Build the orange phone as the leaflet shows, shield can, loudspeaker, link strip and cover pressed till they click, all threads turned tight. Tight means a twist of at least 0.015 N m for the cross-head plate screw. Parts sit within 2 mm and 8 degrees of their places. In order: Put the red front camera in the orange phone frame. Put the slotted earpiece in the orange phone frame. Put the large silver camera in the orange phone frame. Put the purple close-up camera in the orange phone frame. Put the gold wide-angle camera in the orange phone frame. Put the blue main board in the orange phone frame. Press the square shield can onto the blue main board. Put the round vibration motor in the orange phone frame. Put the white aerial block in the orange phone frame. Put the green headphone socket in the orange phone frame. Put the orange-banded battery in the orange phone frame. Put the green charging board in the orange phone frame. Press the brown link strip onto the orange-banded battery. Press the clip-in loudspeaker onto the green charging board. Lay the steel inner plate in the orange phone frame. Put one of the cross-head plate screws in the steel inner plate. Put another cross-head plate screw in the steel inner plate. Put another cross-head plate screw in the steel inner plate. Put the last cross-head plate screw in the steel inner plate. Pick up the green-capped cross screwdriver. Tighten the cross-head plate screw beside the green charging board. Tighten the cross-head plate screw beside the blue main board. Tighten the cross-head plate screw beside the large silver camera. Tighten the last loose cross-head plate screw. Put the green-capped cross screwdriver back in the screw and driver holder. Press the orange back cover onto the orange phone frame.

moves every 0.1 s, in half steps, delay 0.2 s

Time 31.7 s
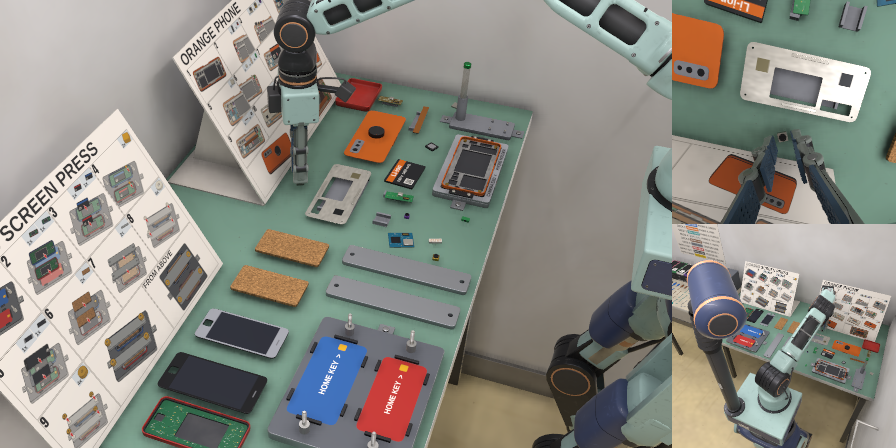C539 R488718555499600500513500401023e568614541

hold
R500490500
R500482500
R500492500
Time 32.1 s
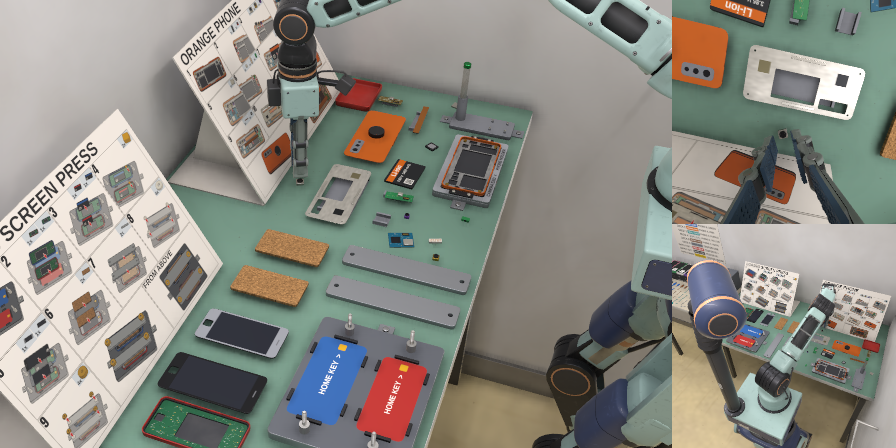C539 R488716555500600500513500401023e569613541

R500510500
hold
hold
R500500500
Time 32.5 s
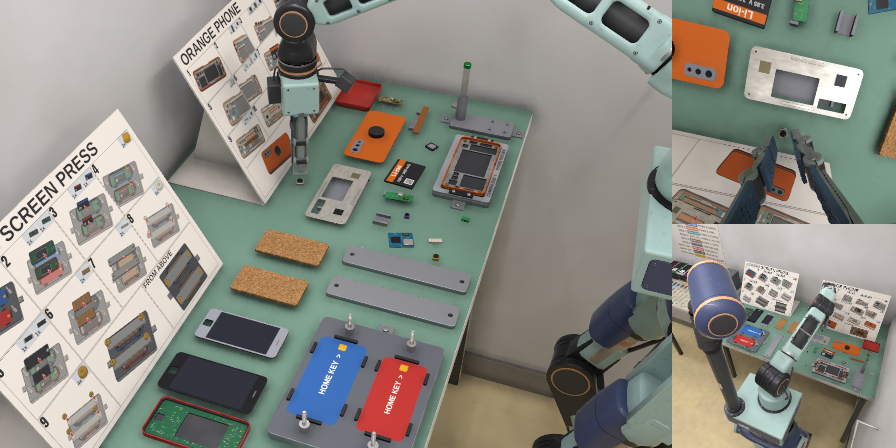C539 R488715555499600500513500401023e569613541

hold
R500502500
R500510502500504500500
R502522502500506500500
R502528502
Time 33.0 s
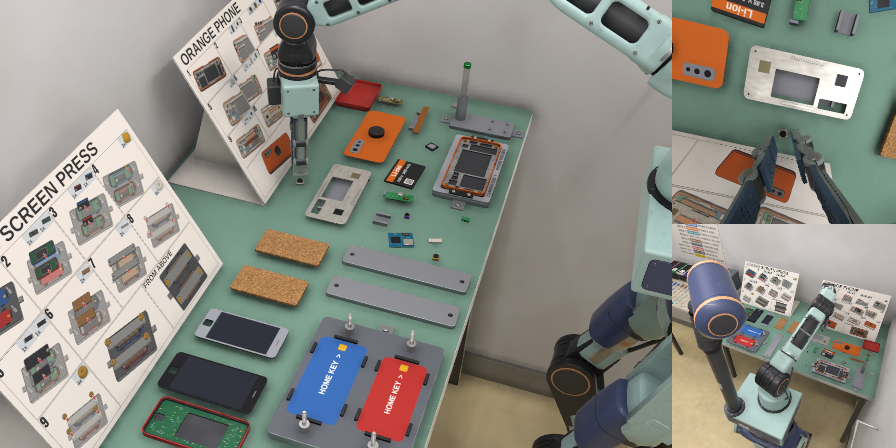C539 R488716555499600500513500401023e569613541

R500528500
R500520500
R500514500
R500512500
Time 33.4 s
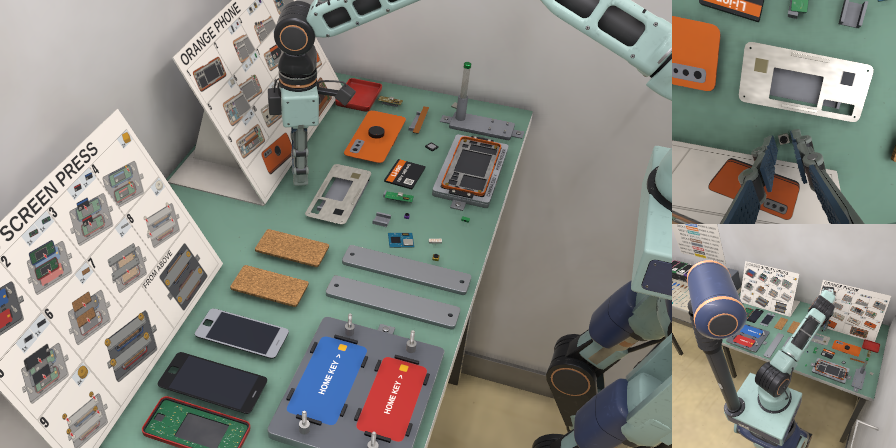C539 R488721555500600499511499401023e568616541

R500512500
hold
hold
R500500500
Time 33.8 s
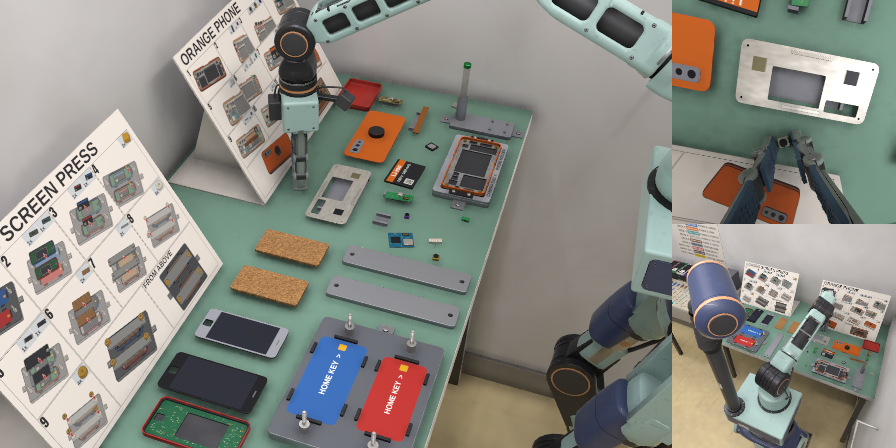C539 R488723555499600500511500401023e567617541

R500496500
hold
R500496500
R500498500500500500486
hold
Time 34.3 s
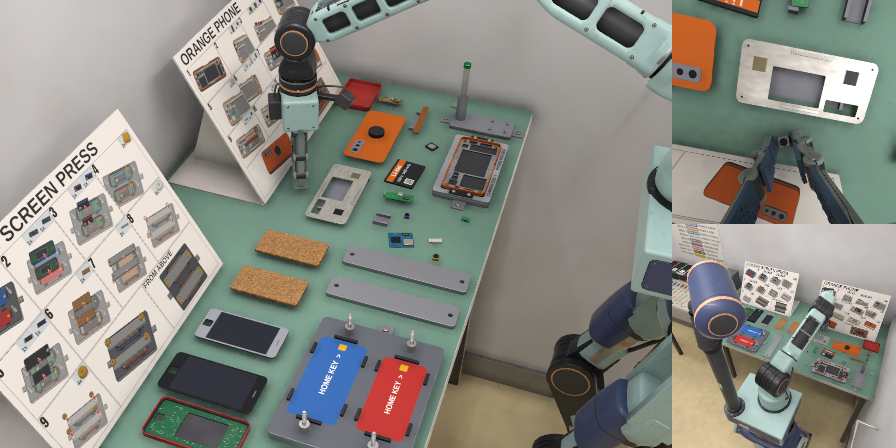C539 R488723555499600499511500401023e567617541

hold
hold
R500502500500500500497
hold
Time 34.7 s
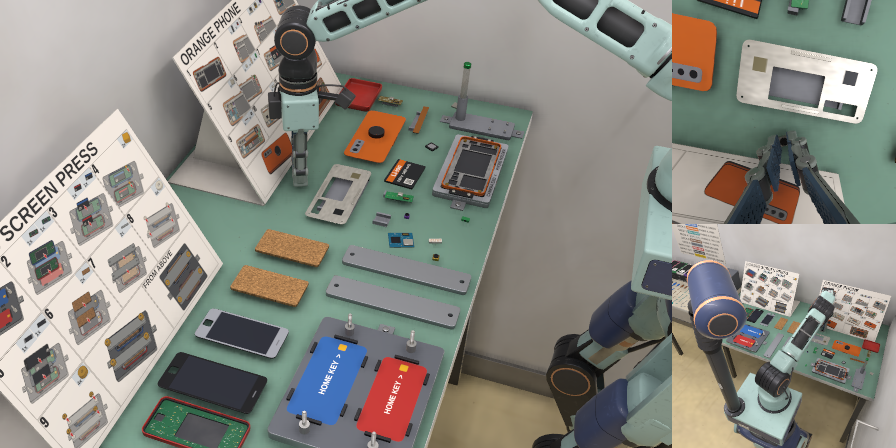C539 R488722555499600500511500401011e567616541

hold
R502484500500502500500
R508464501500504500500
R538446501500510500500
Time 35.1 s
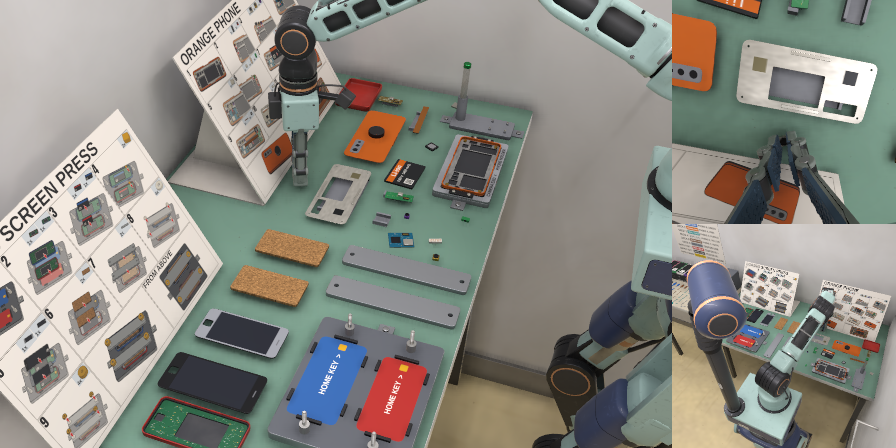C539 R488723555499600500511500401010e567616541

R570444498500516500500e559414513
R599450499500518500500
R615464498498520500500
R621480497498520500500
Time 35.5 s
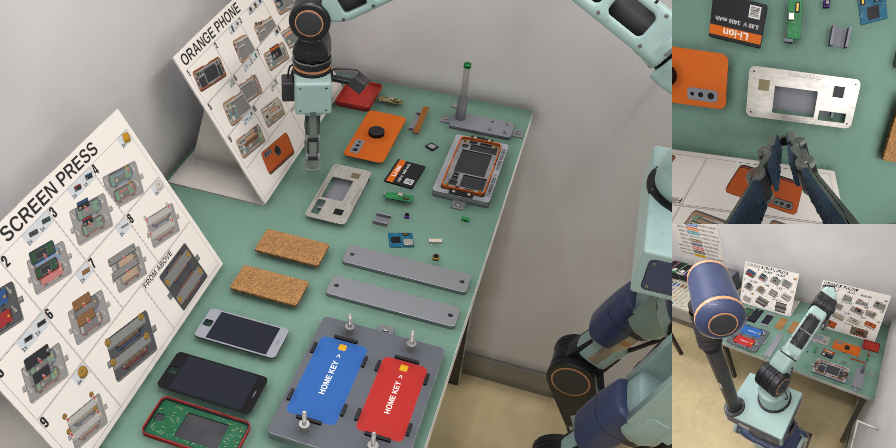C539 R496713555499600500503500400010e575604542

R627488497498520498500
R629496497498520498500
R625504497498520498500
R623514497498520498500
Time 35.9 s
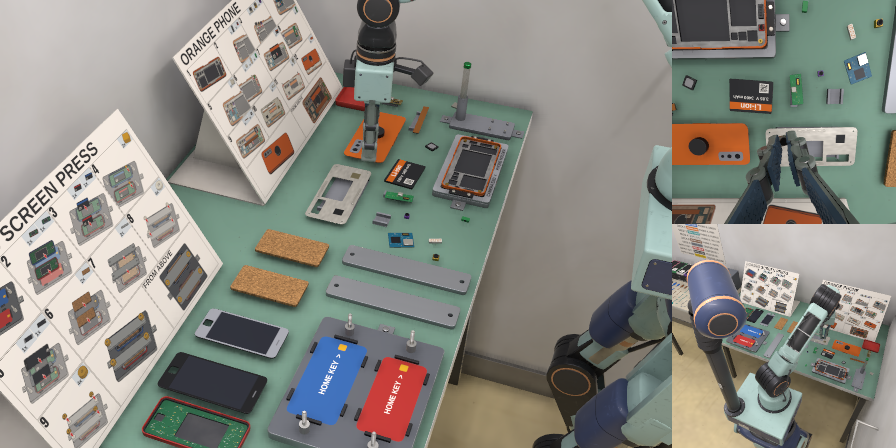C539 R522707554498600500489500401010e593584541

R615524496498520498500
R593536496498518498500
R558542497500514498500
R530540501
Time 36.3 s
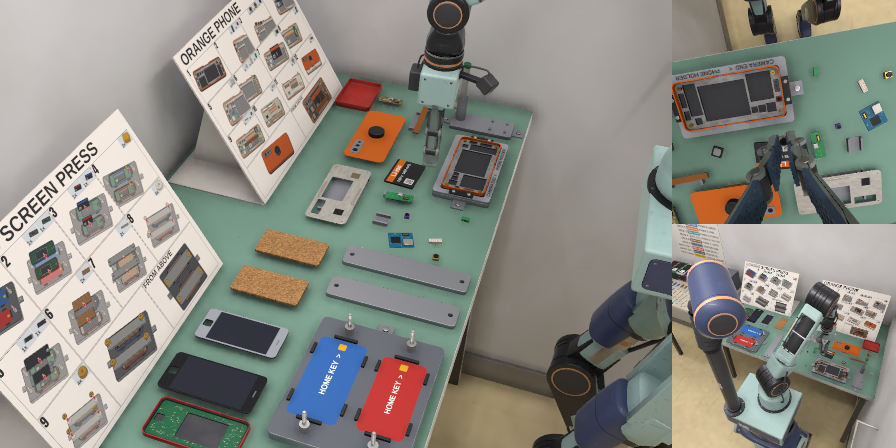C539 R549710553498600500474500404010e606574537

R510530499
R500514500
hold
R500500500
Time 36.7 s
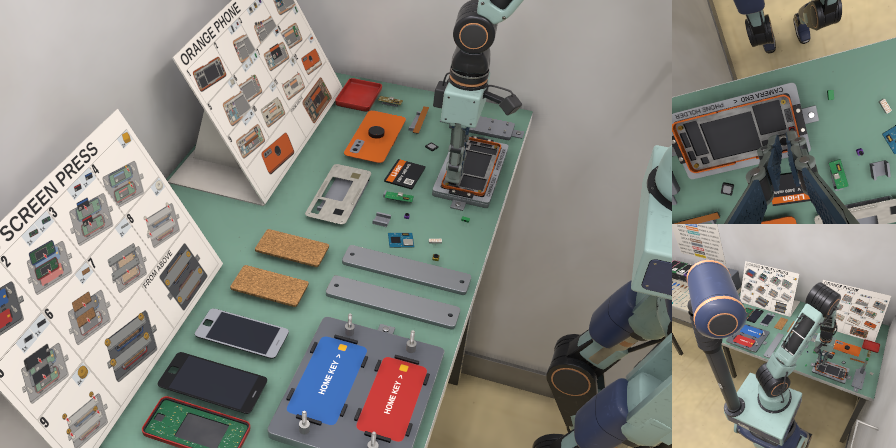C539 R557718553499600500467500405010e605575538

hold
hold
R498500502
hold
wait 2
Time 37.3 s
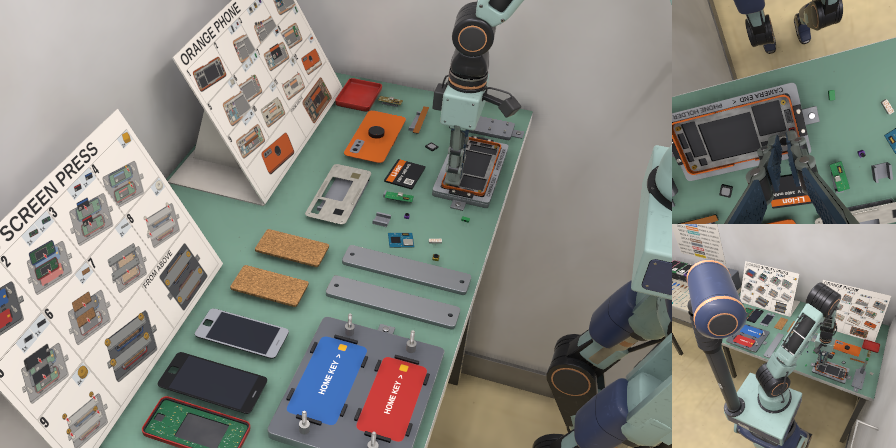C539 R557719553499600500468500405010e605575538

R500502500
R500504500
R500504500
R500502500500500500505
hold
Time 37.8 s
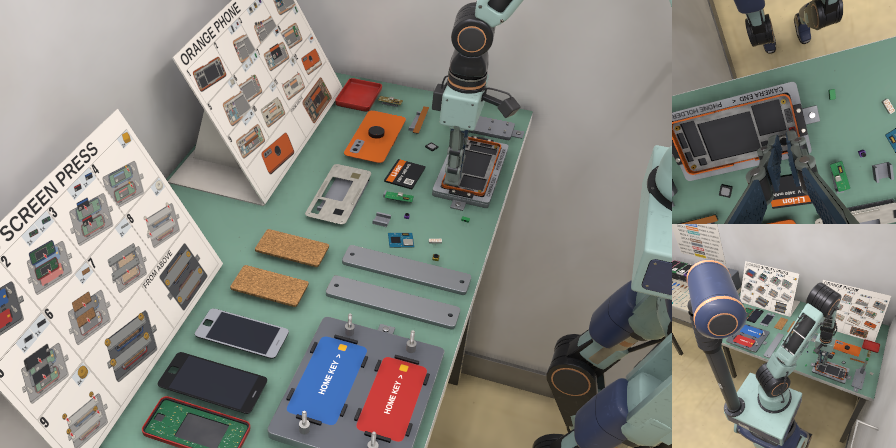C539 R557719553499600500468500405010e604576538

hold
hold
R500500500
R500494500e508498503
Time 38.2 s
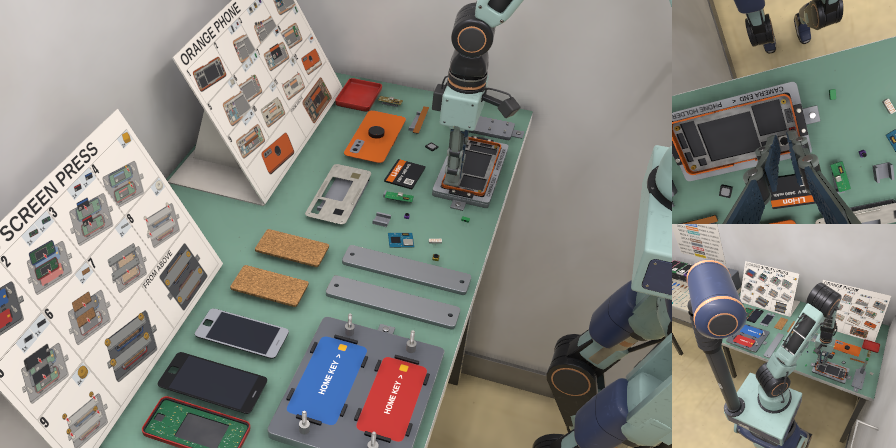C539 R557719553499600500468500405015e604576539

R500488500e512496501
hold
R500498500500500500485
R498506500
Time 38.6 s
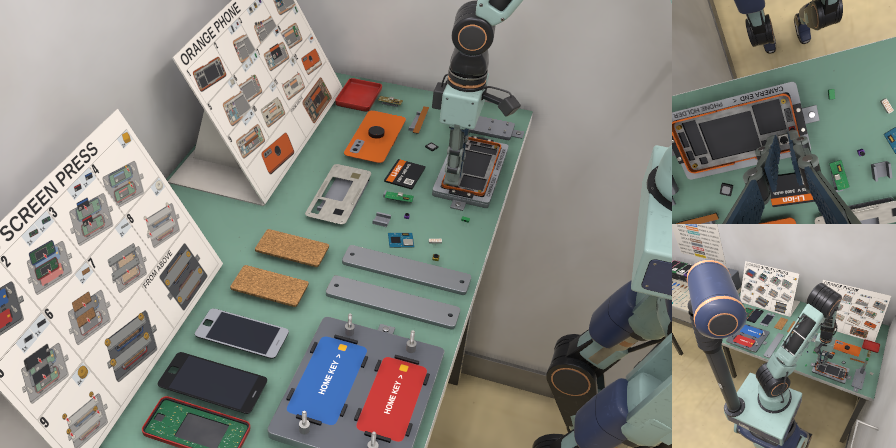C539 R557718553499600500468500405015e606575539

R500512500
R500512500
R500508500
hold
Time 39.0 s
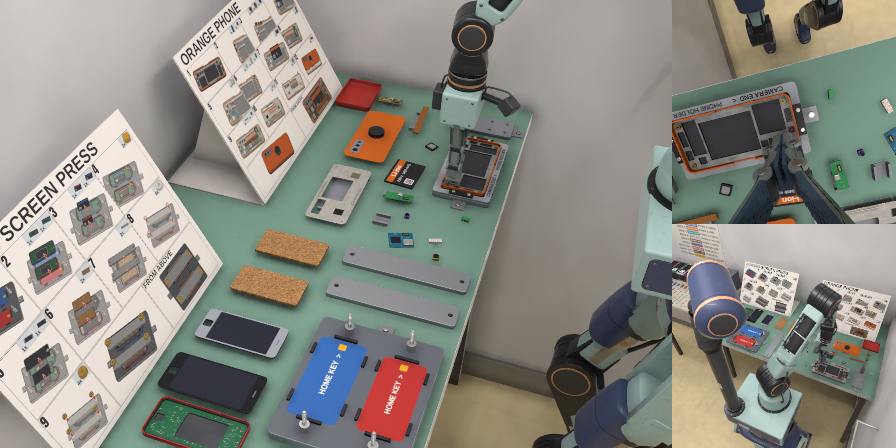C539 R557719553499600500468500405000e605576539

hold
hold
R500502502
hold
R502502504
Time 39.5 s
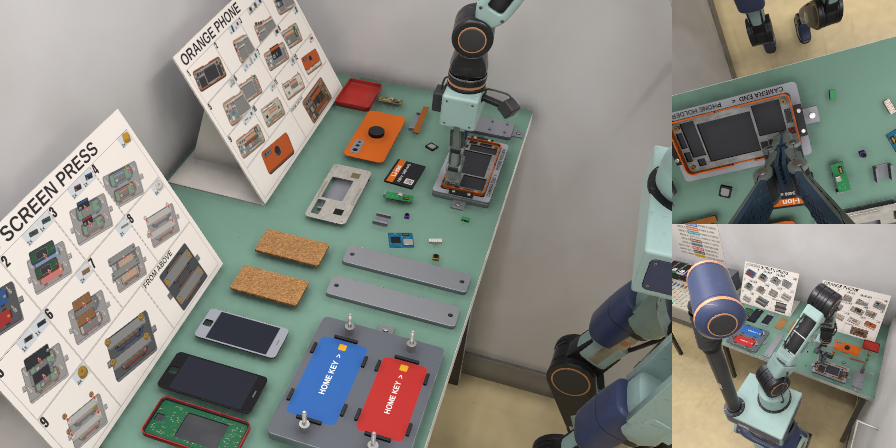C539 R557719553499600500468500405000e605576539

hold
hold
R498502500
R496502500
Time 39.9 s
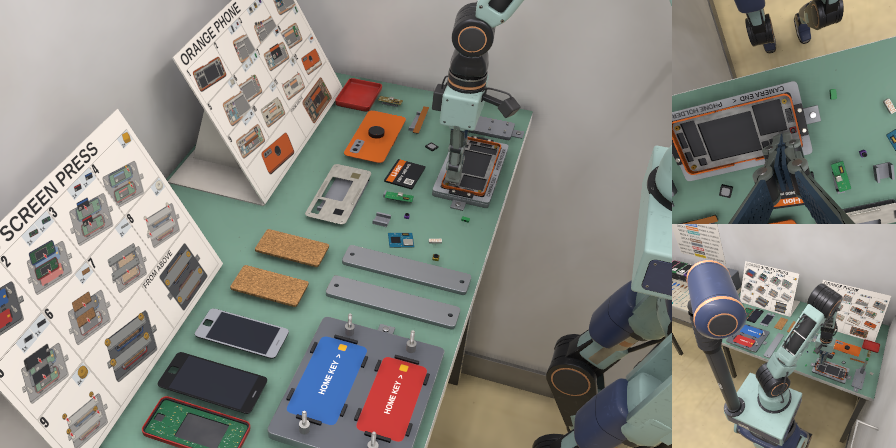C539 R557719554499600500468500405000e605576539

hold
hold
R498502496
R501502494
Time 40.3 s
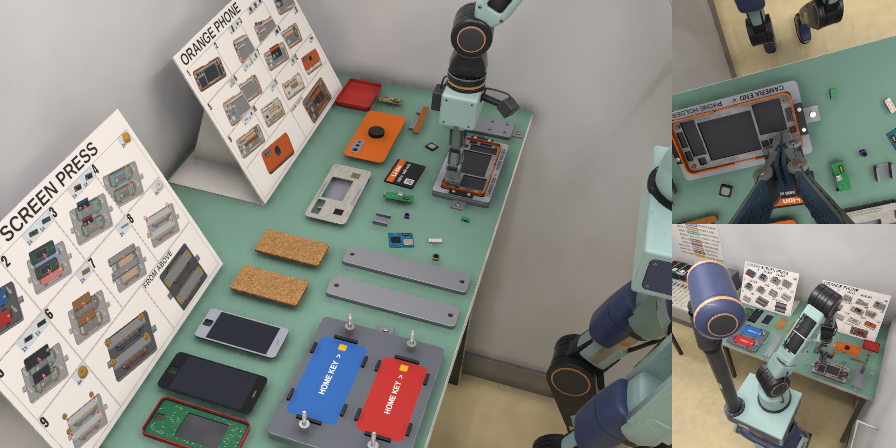C539 R557719554499600500468500405000e605576539

hold
hold
R502502500
R504502500
hold
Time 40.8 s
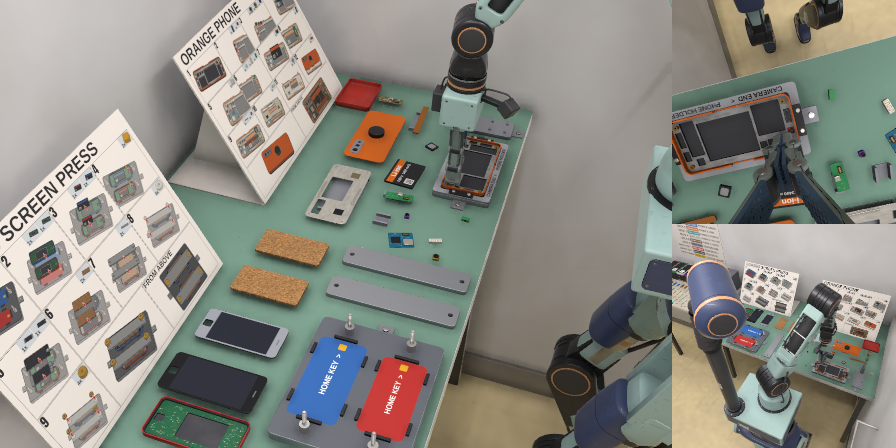C539 R557719553499600500468500405000e604576539

R502502502
hold
R500502504
hold
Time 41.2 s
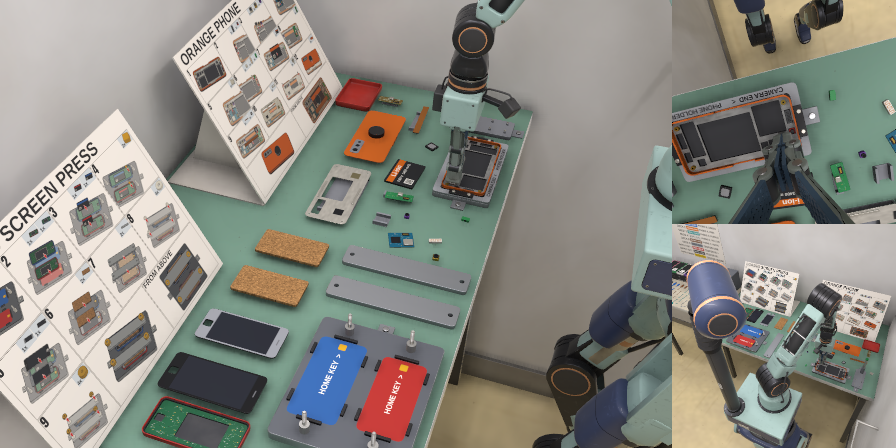C539 R557719553499600500468500405000e605576539

hold
hold
R498502500
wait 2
R498504500
hold
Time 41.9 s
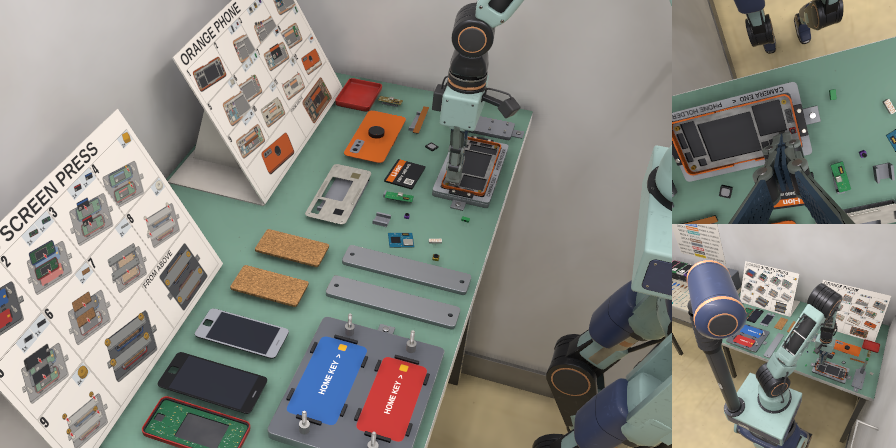C539 R557719553499600500468500405000e605576539

hold
R498496500500500500510
R498490500500500500506
R500490500500500502500
R500496500500500504500
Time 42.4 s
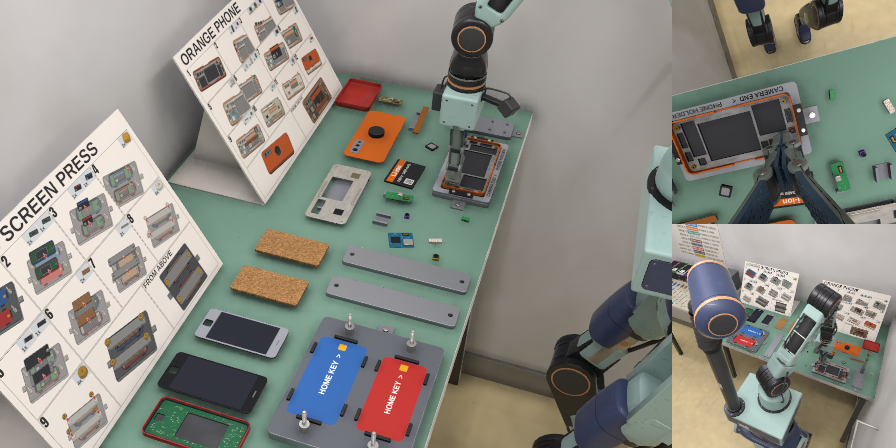C539 R557719553499600500468500405000e605576539

R500500500500500504500
hold
hold
hold
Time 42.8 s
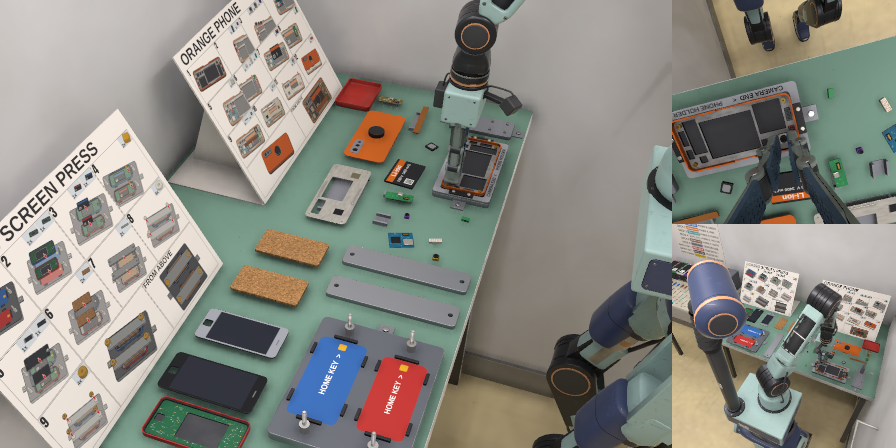C539 R557718553497600500468499405012e606575539

hold
R500502500500500498488
R502504500
R500504500
R500504500
R500504500
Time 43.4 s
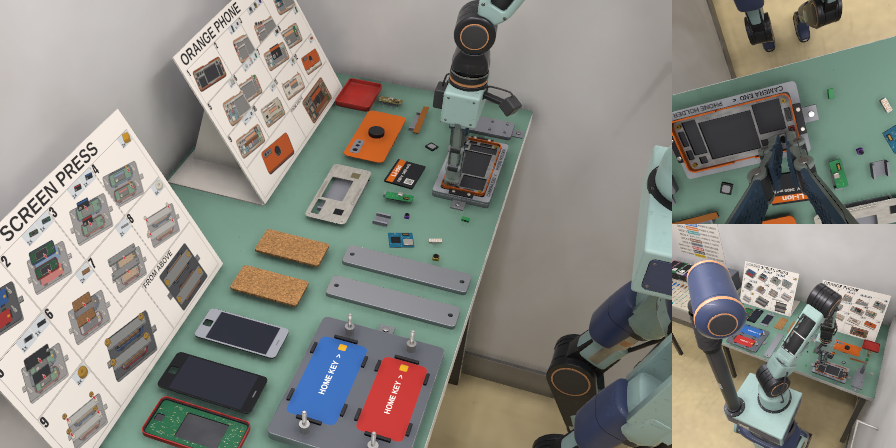C539 R557718553498600500468499405003e606575539

R500504500
R500506500
R500506500
hold
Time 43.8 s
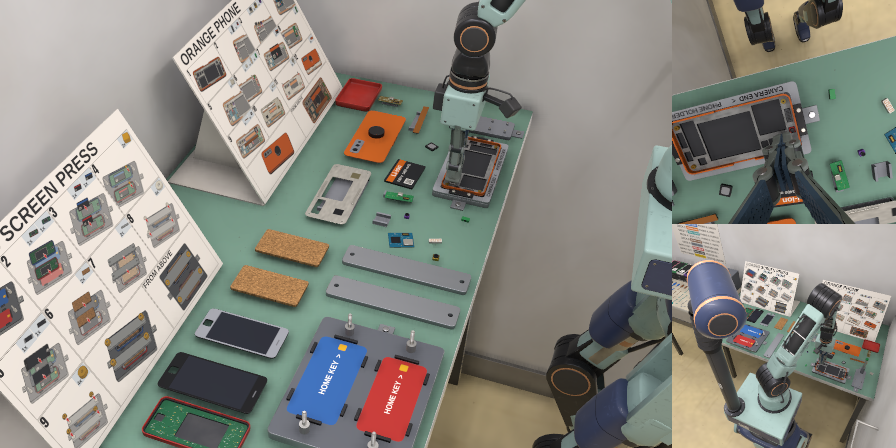C539 R557719553498600500468499405000e605576539

hold
hold
R500502500
R500500502
R502502504
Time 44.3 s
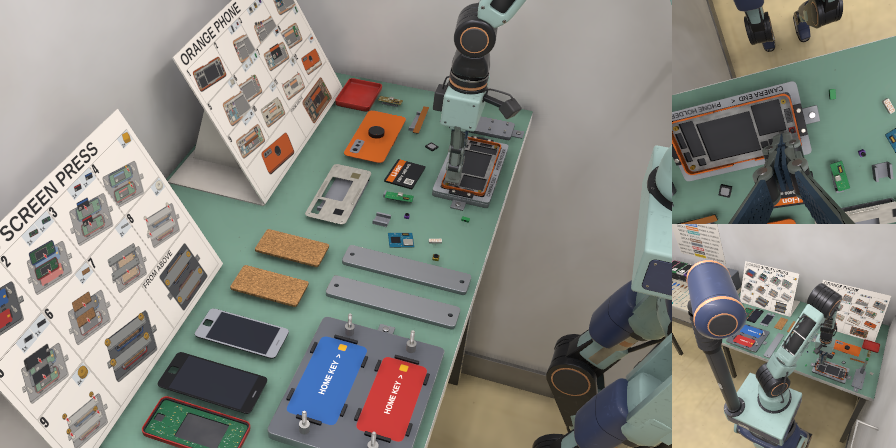C539 R557719553498600500468500405000e605576539

hold
hold
R498502500
R496502498
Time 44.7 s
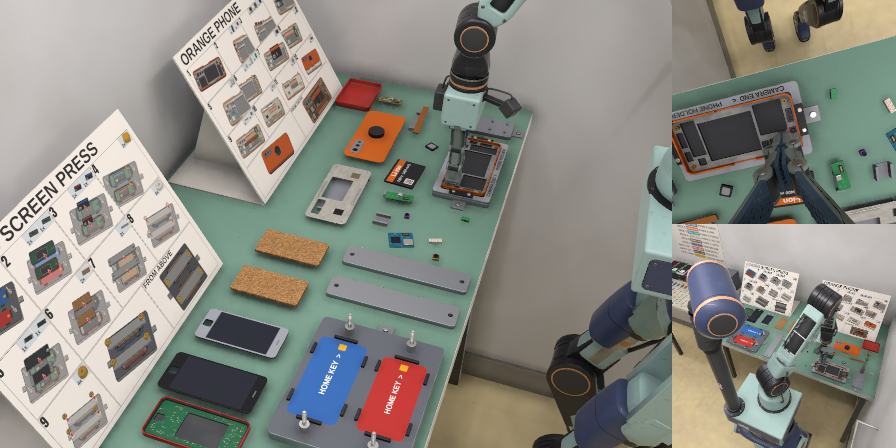C539 R557719554498600500468499405000e605576539

hold
hold
R498502498
R500502496
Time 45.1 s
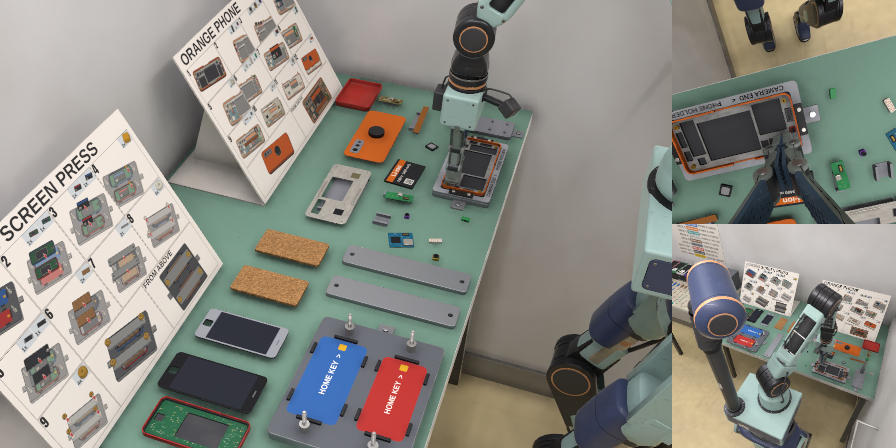C539 R557719553498600500468500405000e605576539

hold
hold
R502502500
R504502500
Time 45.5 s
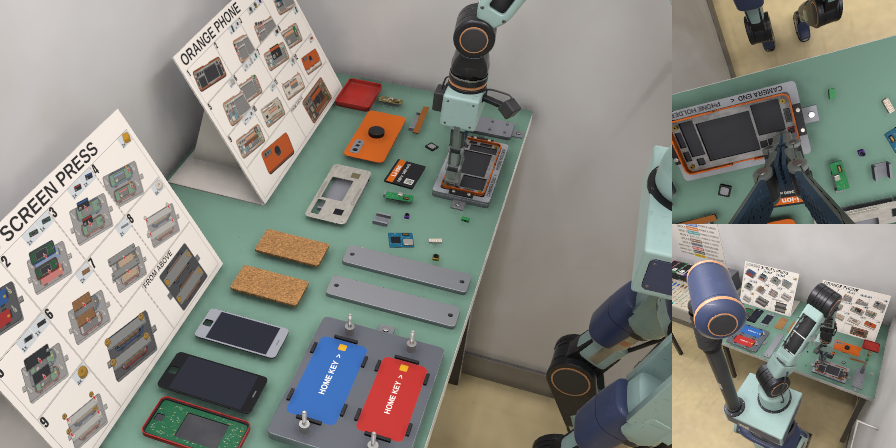C539 R557719553498600500468500405000e605576539

hold
R504502500
R502502502
R500502504
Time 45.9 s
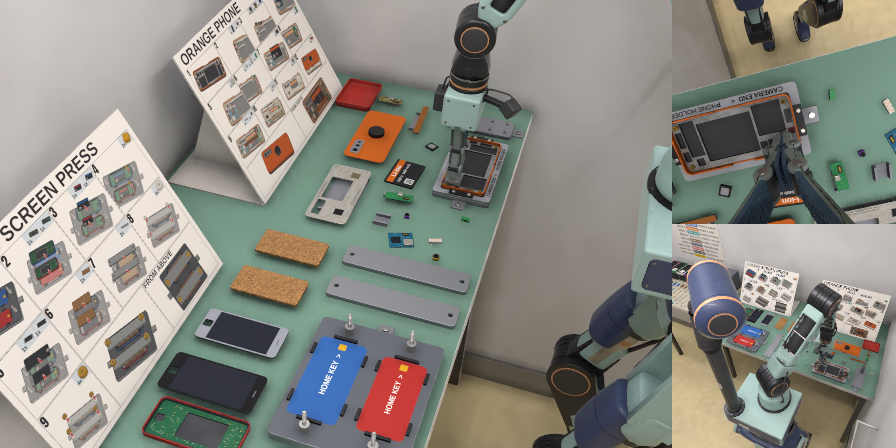C539 R557719553497600500468499405000e605576539

hold
hold
R500502500
hold
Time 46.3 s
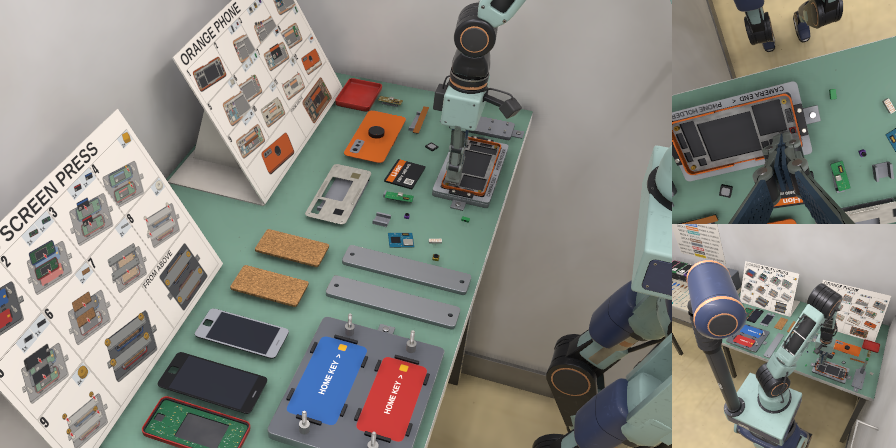C539 R557719553498600500468499405000e605576539

R498502498
hold
R500504500
hold
R500506500
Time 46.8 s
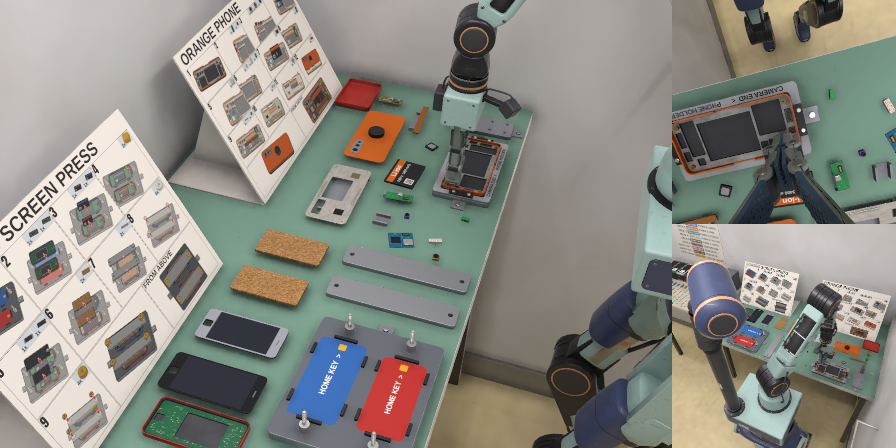C539 R557719553498600500468500405000e605576539

hold
hold
R500490500500502500512
R498474498500508500500
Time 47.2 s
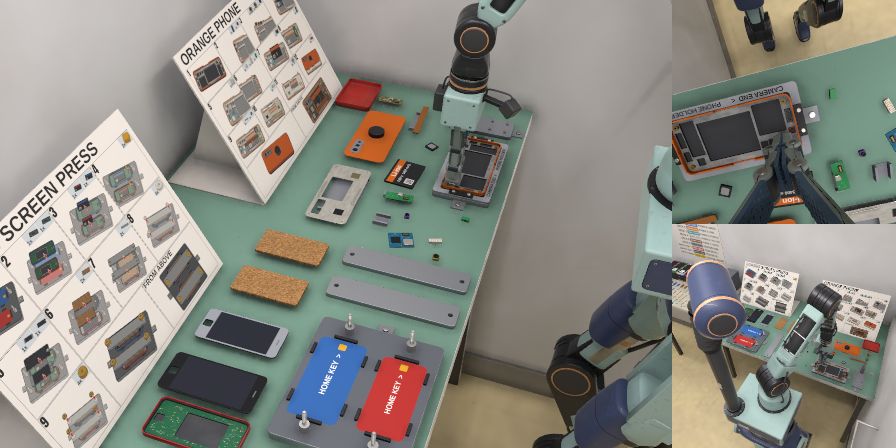C539 R557719553498600500468500405000e605576539

R487464489498532500500
R474464478498558500500
R461474468500572500500
R455482460500576500500
